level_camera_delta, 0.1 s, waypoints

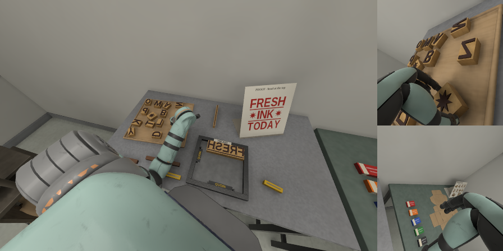R 473 13 64, 0 100 0, 97 0 25, 81, tips 13 -10 103, 18 89 104, 3 90 105. L -80 567 430, 0 100 0, 69 0 -72, 30, tips 13 -10 105, 13 -67 105, 6 -37 59. Base. Head 35 50. Camera 1473, -2 78 62, 100 2 0

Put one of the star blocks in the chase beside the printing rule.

R500500500500500500500 L501477499500500501486t501482498i501518497m500500496 B500500500 E496497
